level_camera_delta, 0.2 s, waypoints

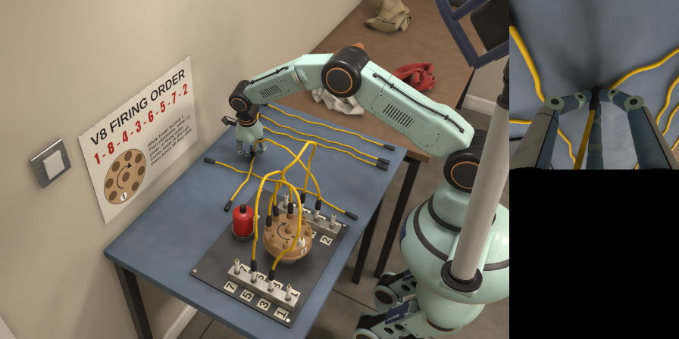R 4 1057 1201, 11 99 12, 85 -15 50, 10, tips 0 -13 146, 13 8 146, -9 8 145. Base. Camera 1904, 1 69 73, 100 -1 0

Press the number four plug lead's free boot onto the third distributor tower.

R500488500500500500490t500518490i478487485m516487488 B500500500
